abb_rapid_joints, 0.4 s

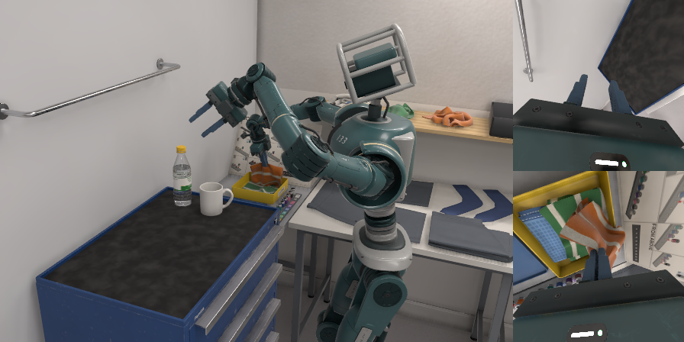R joints 86 68 -112 51 -90 78 5, 394 -662 134, -23 -20 -95, -32 -91 26, 3. L joints 126 49 -85 108 -101 87 150, 510 201 565, 77 0 -64, -64 0 -77, 40. Torso joints 478. Base. Camera 240 1509 973, 8 -92 -37, -100 -10 2
T_ROB_R: MoveAbsJ [85.7,68.1,-112.1,51.4,-89.8,78.2,5.5], vmax, fine, tool0;
T_ROB_R: g_MoveTo 2.6;
T_ROB_L: MoveAbsJ [125.6,48.8,-85.4,108.5,-101.0,87.2,149.5], vmax, fine, tool0;
T_ROB_L: g_MoveTo 39.9;
Set_torso [478.4];
Set_base [0.0,0.0,0.0];

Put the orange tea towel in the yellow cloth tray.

T_ROB_R: MoveAbsJ [85.8,67.7,-113.8,55.1,-89.7,76.4,9.2], vmax, fine, tool0;
T_ROB_R: g_MoveTo 1.8;
Set_base [0.1,0.0,0.0];
